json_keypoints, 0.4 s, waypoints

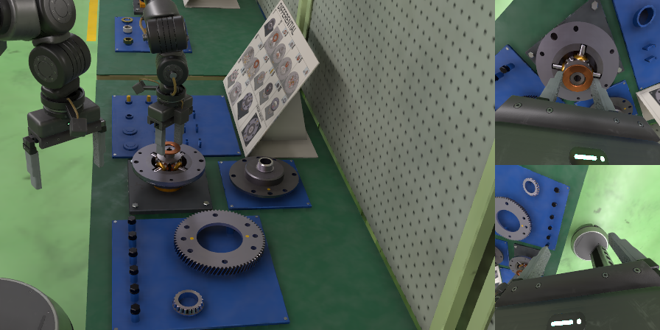R 420 -360 311, 0 0 -100, -73 -69 0, 110. L 547 56 120, 0 0 -100, 55 83 0, 54. Base. Camera 707 -1318 987, 2 83 -55, 100 3 9
{"right": {"points": [420.0, -360.1, 431.5, 467.4, -315.4, 311.5, 373.1, -404.9, 311.4]}, "left": {"points": [547.1, 56.0, 240.0, 567.4, 86.8, 120.1, 526.8, 25.4, 120.0]}, "base": [0.0, 0.0, 0.000]}

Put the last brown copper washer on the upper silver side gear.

{"right": {"points": [419.7, -359.8, 431.6, 467.1, -315.1, 311.7, 372.8, -404.6, 311.6]}, "left": {"points": [547.4, 55.9, 235.6, 566.6, 85.0, 115.6, 528.1, 26.9, 115.6]}, "base": [0.1, 0.0, 0.000]}
